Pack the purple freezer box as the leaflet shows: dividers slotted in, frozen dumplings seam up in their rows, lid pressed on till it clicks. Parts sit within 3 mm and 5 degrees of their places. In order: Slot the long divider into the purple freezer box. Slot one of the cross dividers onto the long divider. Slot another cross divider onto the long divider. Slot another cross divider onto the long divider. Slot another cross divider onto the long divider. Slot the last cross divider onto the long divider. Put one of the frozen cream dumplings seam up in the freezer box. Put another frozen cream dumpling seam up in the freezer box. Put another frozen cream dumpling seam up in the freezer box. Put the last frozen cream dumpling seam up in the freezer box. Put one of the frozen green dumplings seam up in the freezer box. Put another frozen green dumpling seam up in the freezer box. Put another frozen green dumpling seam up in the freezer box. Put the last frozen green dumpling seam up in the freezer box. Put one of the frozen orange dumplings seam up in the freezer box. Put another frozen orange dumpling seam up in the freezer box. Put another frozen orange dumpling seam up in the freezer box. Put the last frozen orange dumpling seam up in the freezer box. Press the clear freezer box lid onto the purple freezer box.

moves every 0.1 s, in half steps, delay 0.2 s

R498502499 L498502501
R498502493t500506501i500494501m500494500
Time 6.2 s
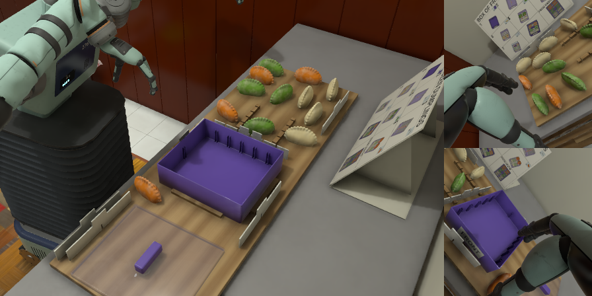C543 R450646459500600500592500461081t513490603i518589604m503590605e394621404 L502642562500600500408500539081t513510603i518411604m503410605e460635633

R499502481t500511501i500489501m500488500
R501504459t500511501i500488501m500488500
R502508436t500512500i500489500m500488500
R506510417t500511500i500489500m500488500
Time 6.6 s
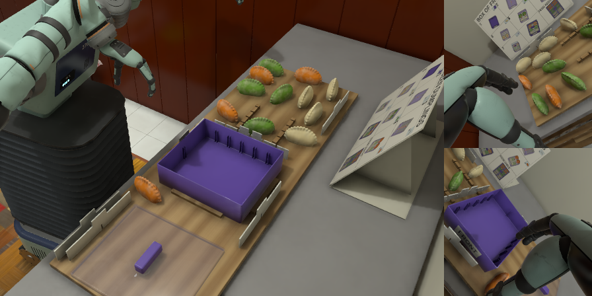C543 R451646454500600500592500461067t513499605i518579606m503579605e391623402 L502642562500600500408500539081t513510603i518411604m503410605e460635633

R507510403t500512500i500489500m500488500
R505510402t500512500i500489500m500488500
R505510412t500511500i500488500m500488500
R503508433t500510500i500487500m500488500
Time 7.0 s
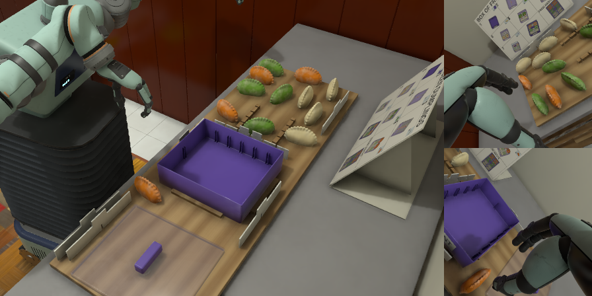C543 R453648432500600501592501461037t513514605i518564606m503564605e379631396 L502642562500600500408500539081t513510603i518411604m503410605e460635633

R501504457t500510500i500494500m500495500
R500502477t500504500i500495500m500495500
Rt500504500
Rt500504499i500495499m500497499
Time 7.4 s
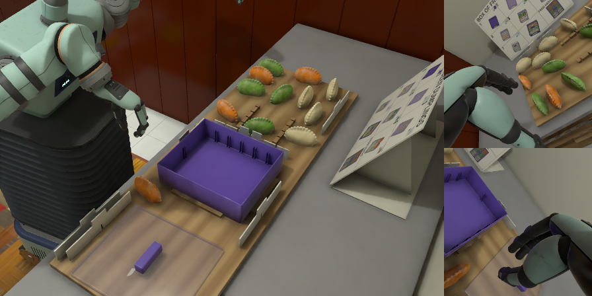C543 R453649423500600500592501461019t513523605i518554606m503555606e373633395 L502642562500600500408500539081t513510603i518411604m503410605e460635633

Rt501514496i500490497m500494498
Rt500501500i500500499m500499500
Ri500503501
hold
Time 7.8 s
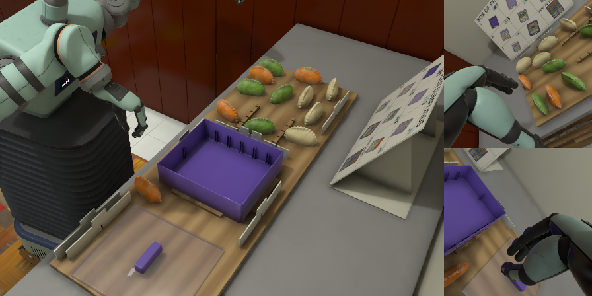C543 R453649423500600500592500461007t513530603i518549604m503551605e373633395 L502642562500600500408500539081t513510603i518411604m503410605e460635633

R497502503
Rt500499500m500501500
R498502501
hold
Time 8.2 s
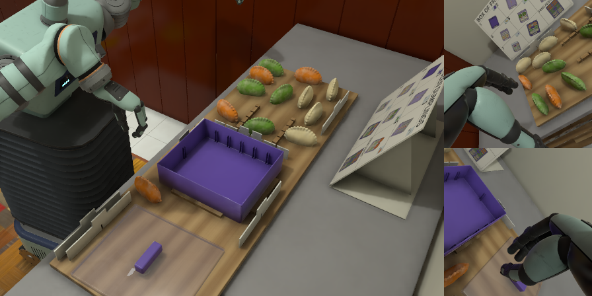C543 R453649424500600500592500461014t513526604i518553606m503553605e373633395 L502642562500600500408500539081t513510603i518411604m503410605e460635633

hold
R498500501 L498498501
R496490501e500492500 L496490501e498488499
R494474500499500498500e497476503 L493476502499500498500e491470502
R493460502e492458506 L493460504e489456503
R493452504e494450509 L493452502e494452498
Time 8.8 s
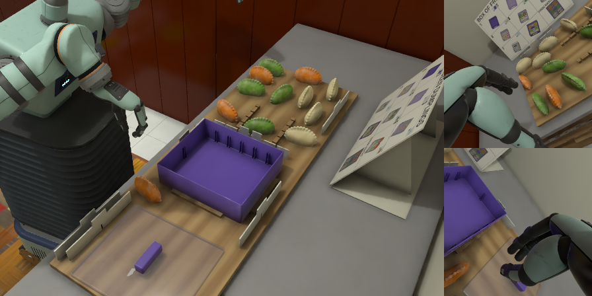C543 R453646423500600500592500461014t513526604i518553606m503553605e372630396 L502639562500600500408500539081t513510603i518411604m503410605e459632633

R498452501e498454508 L496452501e502458494
R500460500e498460506 L498460499e501462496
R500464500e497458505 L500464500e496458499
R498464501e492454506 L498464501e494454500
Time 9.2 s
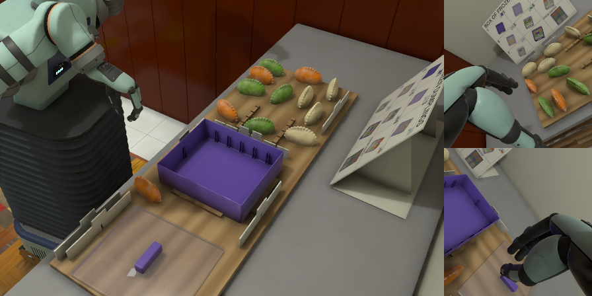C543 R452636424501600500592499461014t513526604i518553606m503553605e371620397 L501629563501600499408501539081t513510603i518411604m503410605e458622633

R498460501e494452509 L498460501e494450500
R498458499e494452507 L498458499e494452498
R500462500e494454507 L500462500e494454498
R500464500e496456507 L500464500e494456498
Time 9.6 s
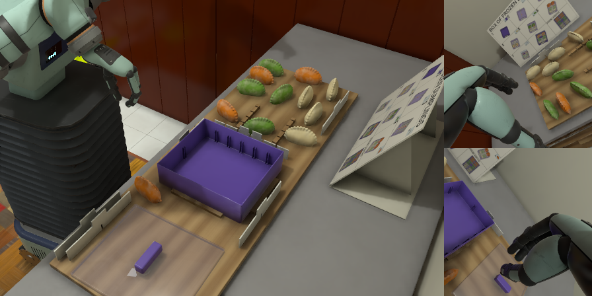C543 R452627424501600500592499461014t513526604i518553606m503553605e369609399 L501620563500600499408501539081t513510603i518411604m503410605e456611633

R500466500e496458507 L500466500e497458497
R500466500e496458507 L500464500e497456497
R500466500e496458507 L501466498500500500500e494454498
R500474500500500500500e497462505 L500474500e494458498
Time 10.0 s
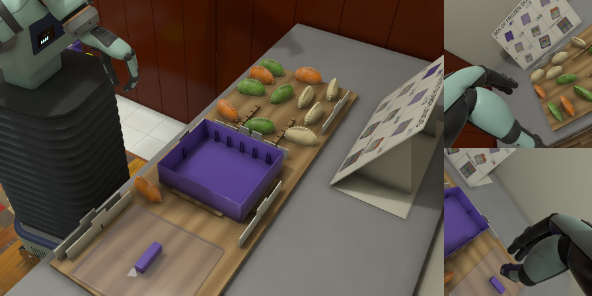C543 R453617424500600500592499461014t513526604i518553606m503553605e368600401 L502610563500600500408500539081t513510603i518411604m503410605e455601633

R501488498e497474503 L500488500500500500500e496470501
R501500498 Le498486499
R500504500 L500504500
R499500502502500501500 L500502500500500500500
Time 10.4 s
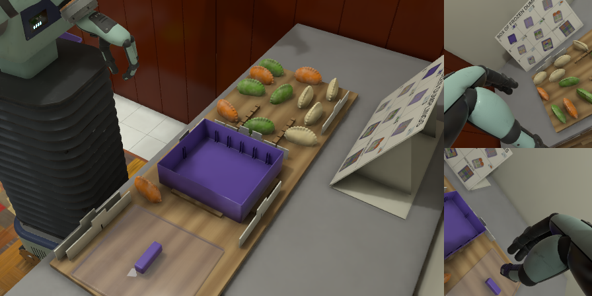C543 R453614424500600500592500461014t513526604i518553606m503553605e368594401 L502607562500600500408500539081t513510603i518411604m503410605e453595633

hold
R496498501
B502499498
B510493492
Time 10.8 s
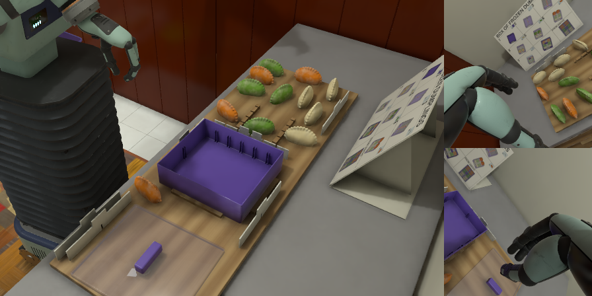C543 R453614424500600501592500461014t513526604i518553606m503553605e368594401 L502607562500600500408500539081t513510603i518411604m503410605e454595633

L501500498 B522485483
B534478475
B542472469
B545469466
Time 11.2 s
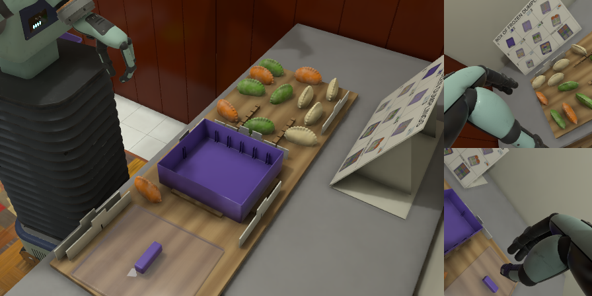C543 R453613412500600500590500457014t513526604i518553606m503553605e367595392 L509607548500600499410500543081t513510603i518411604m503410605e464595620

B544470466
B539474470
R492496508498500499500 B530480477
B518488485
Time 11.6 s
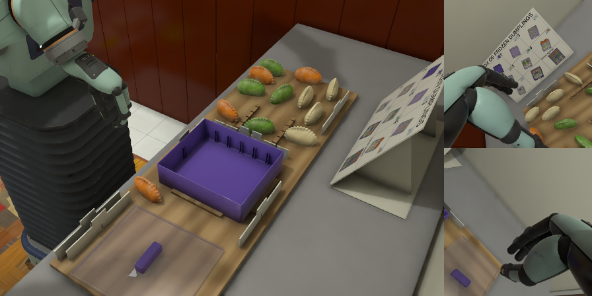C543 R454615385500600501586501449014t513526604i518553606m503553605e365594373 L522607515500600500414499551081t513510603i518411604m503410605e484595590

hold
hold
hold
hold
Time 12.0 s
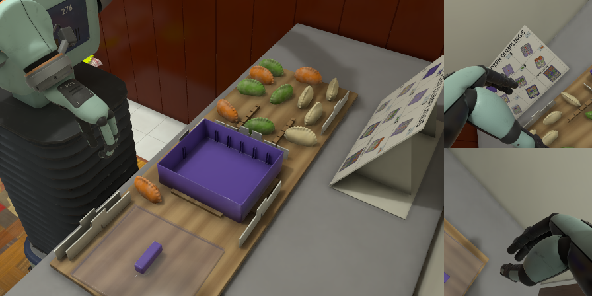C543 R452614375500600500584500446014t513526604i518553606m503553605e364594369 L525607503500600500416500554081t513510603i518411604m503410605e488595583

hold
hold
hold
hold
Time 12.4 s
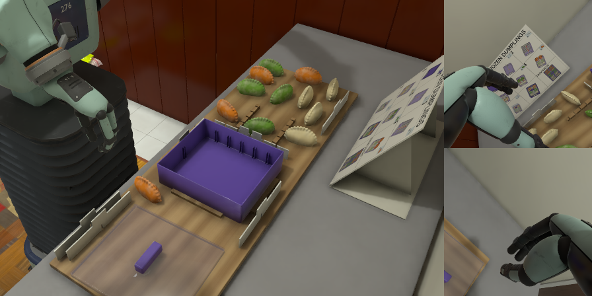C543 R452614376500600500584500446014t513526604i518553606m503553605e364594369 L525607504500600500416500554081t513510603i518411604m503410605e489595582

hold
hold
L497512495500506500500t500496501i500504501m500504500
L496524491500514500500t500490501i500510501m500510500
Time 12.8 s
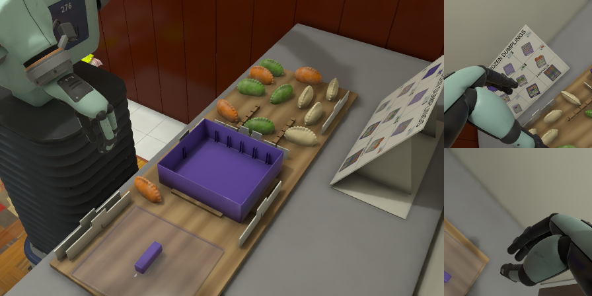C543 R452614376500600500584500446014t513526604i518553606m503553605e364594369 L524607504500600500416500554081t513510603i518411604m503410605e489595582

L493540488500524500500t500489501i500512501m500512500
L490556483500532500500t500487500i500512500m500512500
L491564479500536500500t500489500i500511500m500512500
L492566477500538500500t500489500i500511500m500512500
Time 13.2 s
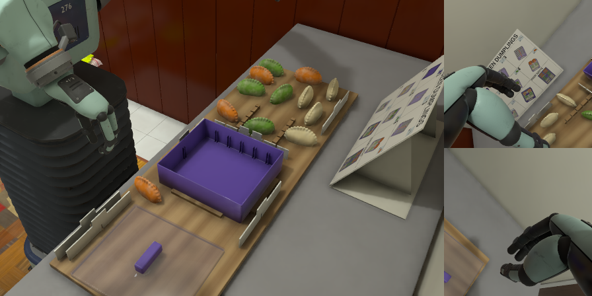C543 R452614376500600500584500446014t513526604i518553606m503553605e364594369 L523615501500600500426500567063t513499605i518424606m503422605e489599584

L491564479498540499500t500487500i500511500m500512500
L489564478498538499500t500488500i500511500m500512500
L489564478500538500500t500490500i500513500m500512500
L491564479500538500500t500490500i500506500m500508500
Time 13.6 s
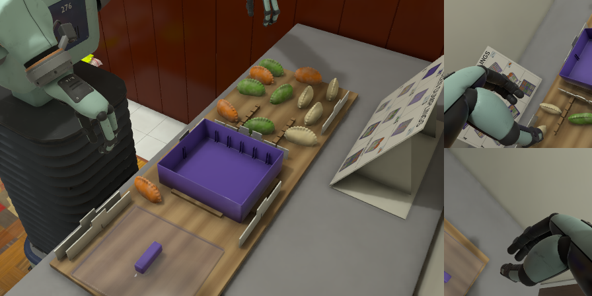C543 R452614376500600500584500446014t513526604i518553606m503553605e364594369 L522628497500600500446500584038t513486605i518436606m504435605e490606584

L492564477500538500500t500497500i500506500m500505500
L490566477500538500500t500496500m500504500
L490564477500538500500t500497499i500505499m500502499
L490564477500538500500t501486496i500511497m500505498
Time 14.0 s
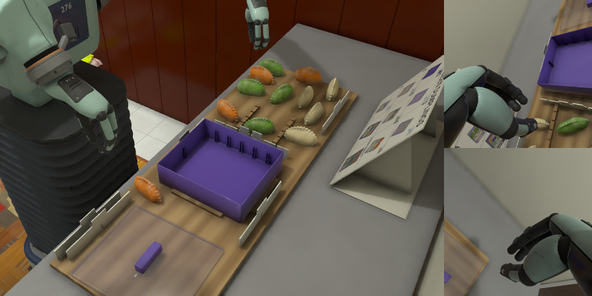C543 R452614376500600500584500446014t513526604i518553606m503553605e364594369 L520642491500600500473500596020t513477605i518445606m504445605e493616581

L491566479500538500500t500498500i500502500m500501500
L491564479500538500500t501492497i500504498m500503499
L490564477500538500500t499505502i500494501m500498501
L490564477498538499500
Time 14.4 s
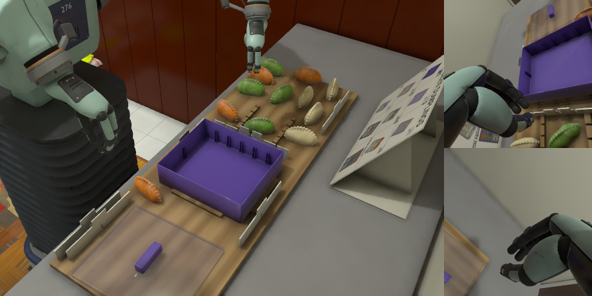C543 R452614376500600500584500446014t513526604i518553606m503553605e364594369 L518658486500600500506500600007t513470603i518452604m504449605e496627575

L490564477498538499500m500498501
L489564478501538498500
L491564479501538498500t500501500
L491560479500536500500
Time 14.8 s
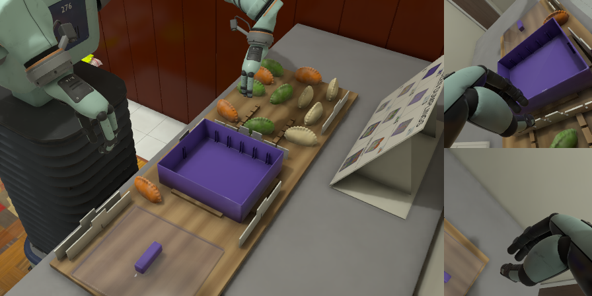C543 R452614376500600500584500446014t513526604i518553606m503553605e364594369 L517670481499600500531500595014t512474605i518447605m504447605e497638567

L492546483500526500500
L494528490501516498500
L497514497501508498500
hold
